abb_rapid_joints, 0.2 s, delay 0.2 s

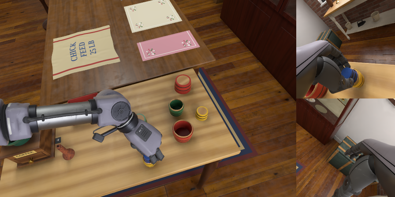R joints 28 -15 57 161 50 -170, 623 -10 216, 0 0 -100, 100 0 0, 96, tips 15 -12 123, 26 105 124, 5 106 125, -16 106 122, -40 102 103. L joints -34 -3 101 37 -52 -76, 182 161 66, 1 -1 -100, -58 82 -1, 23, tips 15 -27 124, 22 -65 125, 5 -65 126, -12 -42 56, -28 -39 51. Torso joints 703. Base. Camera 172 -55 664, 12 57 -81, 93 -34 -11
T_ROB_R: MoveAbsJ [28.4,-14.8,57.2,160.7,49.9,-169.6], vmax, fine, tool0;
T_ROB_R: g_MoveTo 96.0;
T_ROB_R: Set_thumb [15.0,-12.1,123.1];
T_ROB_R: Set_index [25.9,105.4,124.4];
T_ROB_R: Set_middle [5.0,106.3,125.3];
T_ROB_R: Set_ring [-16.1,106.2,121.7];
T_ROB_R: Set_little [-39.7,102.0,103.2];
T_ROB_L: MoveAbsJ [-33.7,-2.7,101.4,37.5,-51.5,-76.4], vmax, fine, tool0;
T_ROB_L: g_MoveTo 22.7;
T_ROB_L: Set_thumb [14.7,-27.0,124.4];
T_ROB_L: Set_index [22.0,-64.6,125.4];
T_ROB_L: Set_middle [5.0,-64.8,125.7];
T_ROB_L: Set_ring [-11.7,-42.0,56.2];
T_ROB_L: Set_little [-27.6,-39.5,51.4];
Set_torso [702.8];
Set_base [0.0,0.0,0.0];

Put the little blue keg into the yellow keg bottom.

T_ROB_R: MoveAbsJ [28.4,-14.8,57.2,160.8,49.9,-169.6], vmax, fine, tool0;
T_ROB_L: MoveAbsJ [-33.0,-2.5,99.5,38.1,-50.6,-77.3], vmax, fine, tool0;
T_ROB_L: g_MoveTo 24.7;
T_ROB_L: Set_thumb [14.8,-25.9,124.4];
T_ROB_L: Set_index [22.0,-65.7,125.4];
T_ROB_L: Set_middle [5.0,-65.9,125.7];
T_ROB_L: Set_ring [-11.7,-41.3,56.2];
T_ROB_L: Set_little [-27.3,-39.3,51.6];
